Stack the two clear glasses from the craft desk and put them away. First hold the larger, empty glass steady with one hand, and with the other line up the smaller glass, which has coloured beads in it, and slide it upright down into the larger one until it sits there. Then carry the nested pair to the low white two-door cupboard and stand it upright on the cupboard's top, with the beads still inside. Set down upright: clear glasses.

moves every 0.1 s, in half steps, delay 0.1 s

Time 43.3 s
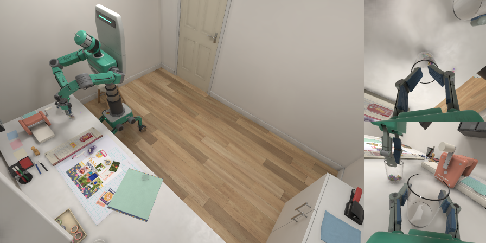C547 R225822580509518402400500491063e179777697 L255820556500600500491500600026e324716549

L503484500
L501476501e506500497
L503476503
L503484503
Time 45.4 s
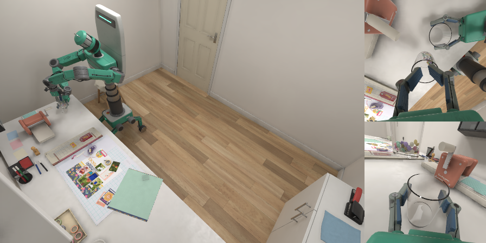C547 R225822580509518402400500491063e179777697 L238792570501600500491500600025e317706560

L451498545e449520530
L459500541
L470506530
L482512519
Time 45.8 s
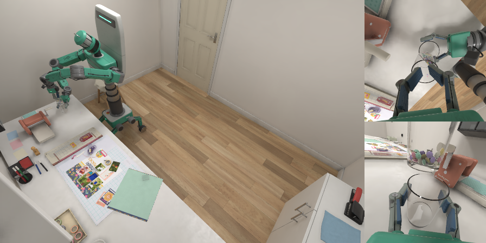C547 R225822580509517402400500491063e179777697 L228792579501600500491500600025e307709567

L494510508
hold
hold
L503496500
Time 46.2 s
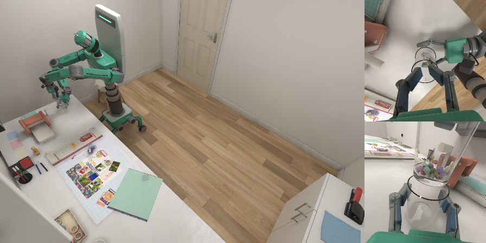C547 R225822580509518402400500491063e179777697 L225794582501600500491500600025e304710569

hold
hold
L501508501
L501520501
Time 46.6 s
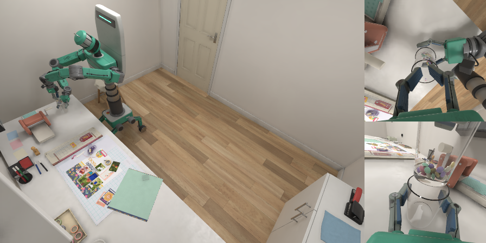C547 R225822580509517402400500491063e179777697 L225794582500600500491500600025e304710569

L501532501
L504536502
L504546502
L503552500e485538492
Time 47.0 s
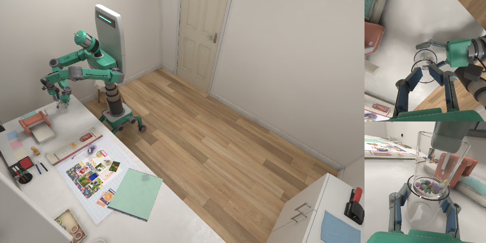C547 R225822580509518402400500491063e179777697 L225801582500600500491500600025e302713569

L503556500
L503552500
L504538502
L503524500
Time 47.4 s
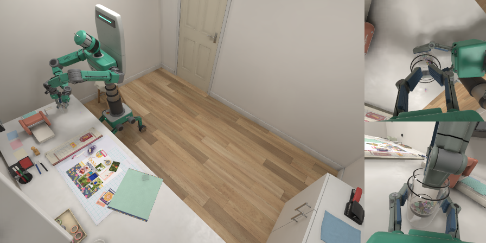C547 R225822580509518402400500491063e179777697 L225812582501600501491499600025e300719568

L503516500
L503514500
hold
L504504499
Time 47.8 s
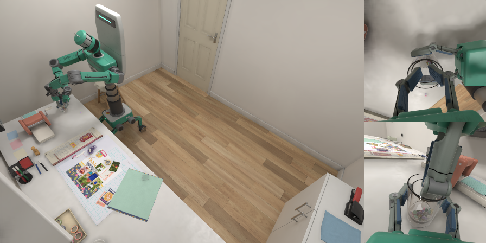C547 R225822580509518402400500491063e179777697 L225817582500600500491500600025e298722568

hold
hold
L504502499501500499490
L504502499501500499490
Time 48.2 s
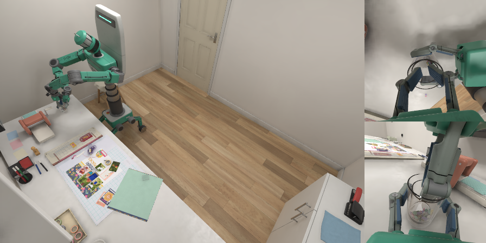C547 R225822580509518402400500491063e179777697 L225817582500600500491500600026e298722568

L504502499500500500490
L503502500500500500490
L504500502500500500488
hold
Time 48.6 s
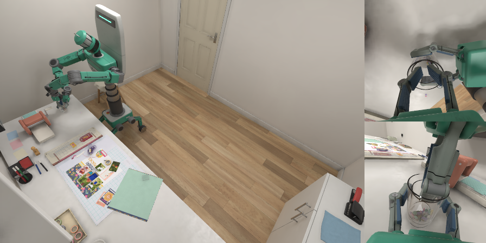C547 R225822580509518402400500491063e179777697 L225818582501600500491500600020e298722568

hold
hold
L503482500500500500497
L503458500
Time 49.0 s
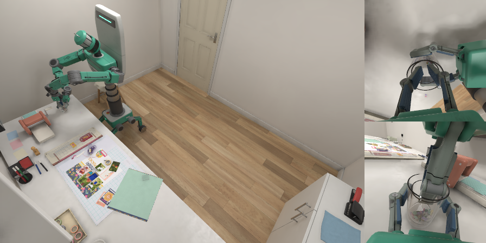C547 R225822580509517402400500491063e179777697 L225818582501600500491500600013e298722568

L503432500501500501497e514476498
L504416499e519470497
L514418495500504500495e524468494
L527436491500512500500
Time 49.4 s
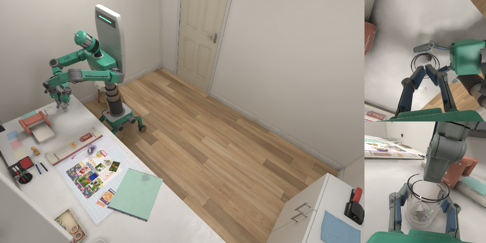C547 R225822580509517402400500491063e179777697 L225807582500600501491499600005e301717568

L539462486500520500500
L545482481500530500500
R503486500 L550494481500534500500
R503470500 L555500480500536500500
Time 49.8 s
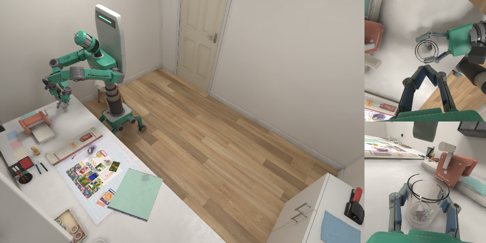C547 R225822580509517402400500491063e179777697 L231798579500600501504499600000e309710564

R503456500 L559502478500536500500
R503452500 L560504477500536500500e543506461
R503462500 L559504478500536500500e544508462
L558504477500538500500e544508465
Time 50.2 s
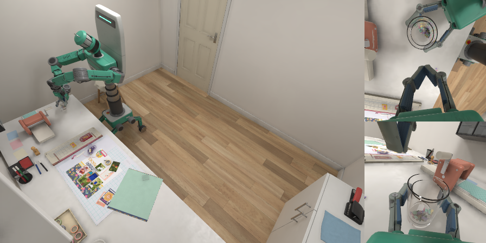C547 R225817580509518402400500491063e177772697 L241798575500600501527499596000e319709557

L558504477499536499500e545506469
L558504477499536499500
L557504480500534500500
L553502481500532500500
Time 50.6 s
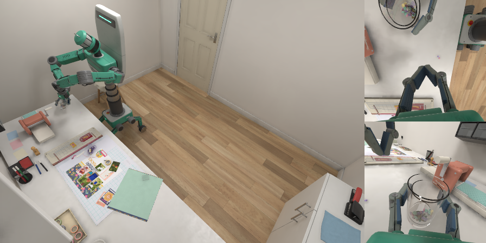C547 R225813580509518402400500491063e177770697 L253800571500600500551500586000e329709550

L539500486500524500500
L520500492
hold
hold
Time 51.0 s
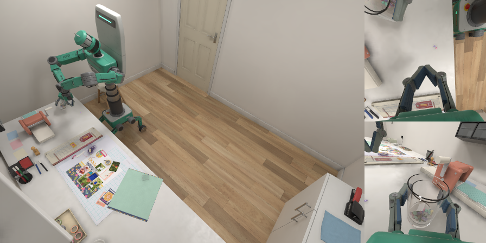C547 R225813580509518402400500491063e177770697 L262801567500600500567500574000e336710547

hold
R529496511
R559496519
R584496526
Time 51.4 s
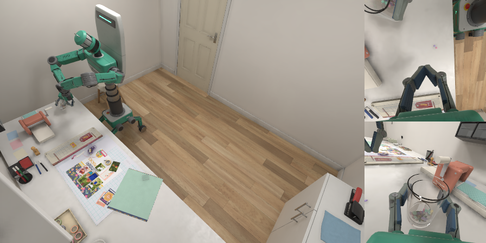C547 R227813580509518402400500491063e177771697 L262801567500600500567500574000e336710547

R592498529 L503496503500502500500
R596498531
R596498531 L501502504
R596498531 L501522510
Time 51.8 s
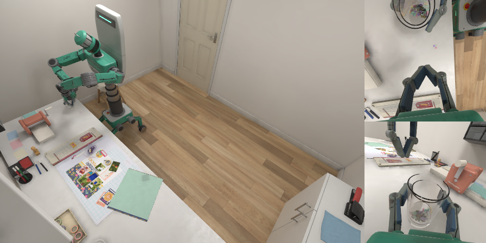C547 R245813586509518402400500491063e180773690 L262801567500600500568500574000e336710547

R595498530 L502544517e476524498
R594498531 L502564526e468534497
R595498532 L502576528e460538498
R596498531 L502576523e462538500
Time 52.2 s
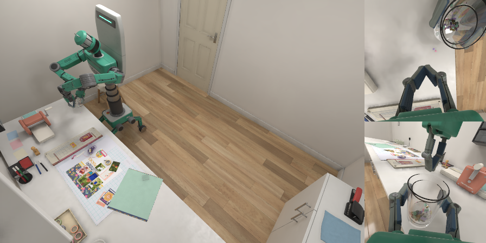C547 R264814592509518402400500491063e187780681 L262809570500600500568500574000e332713547

R594502531 L501568513e468538497
R585518528 L501558504e475538496
R573538526 L501548501
R546564518 L501528501
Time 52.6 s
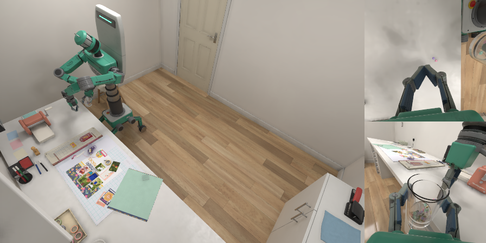C547 R283815598509518402400500491063e198790671 L262824572500600500568499574000e326720546

R521578508e524542505
R506584503e516534512 L500496503
R501586504
R498586504
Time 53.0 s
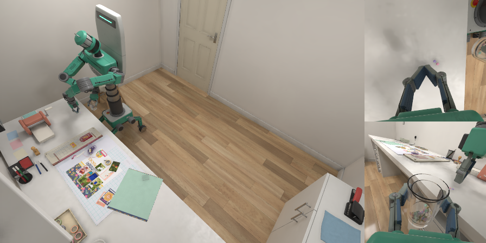C547 R290831600509517402400500491063e205800671 L262828572500600500568500574000e324722546

R498586504
R500574503
R500560503
R500534503
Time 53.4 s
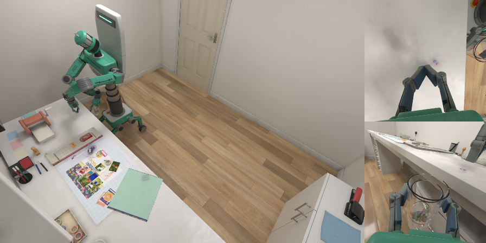C547 R289849600509517402400500491063e209808674 L262828572500600500568500574000e324722546

hold
hold
hold
hold
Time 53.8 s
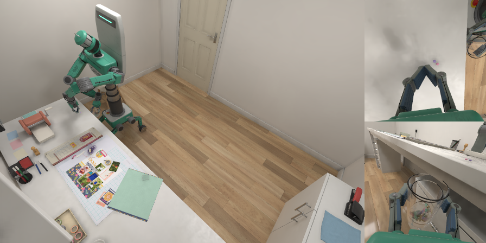C547 R289854600509518402400500491063e211810675 L262828573500600500568500574000e324722546

hold
hold
R492496494500508500500 L500508503
R484496485500518500500 L501518501
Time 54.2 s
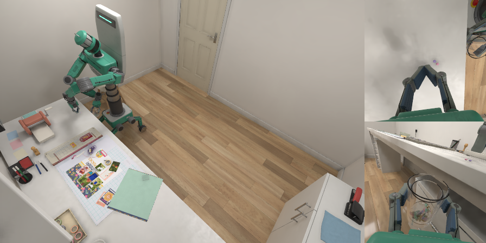C547 R289854600509518402400500491063e211810675 L262828572500600500568500574000e324722546

R481498479500524500500 L501522501
R480496478500524500500 L500516503
R480498481500522500500 L500512503
R481496482500520500500 L501508504
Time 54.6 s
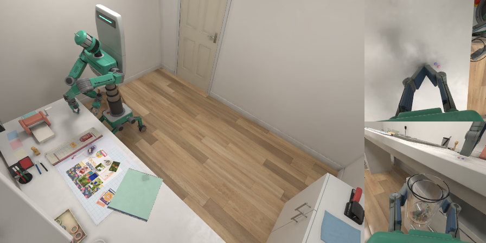C547 R286854596495518402400500505063e215813675 L262833572500600500568500574000e323724546

R489496491500514500500 L504502507
L509498513
L516496518e504498499
L522498524e503498500
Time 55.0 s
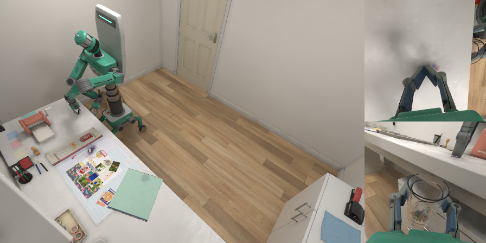C547 R283854593485518403401500515063e217814674 L263834573500600500568500574000e322725547

L527498532e501494501
L534496540e498490504
L538496544e498490504
L538498544e497490506
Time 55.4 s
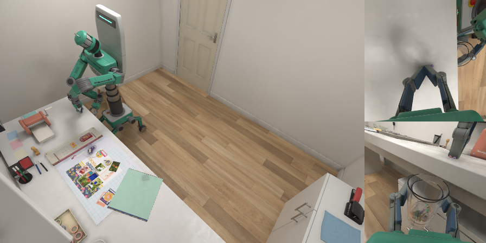C547 R283854593485518403401500515063e217814674 L269834579500600500568500574000e322723547

L539498546e495490507
L539496546e495492507
L538494544e495492507
L534492537e497492506
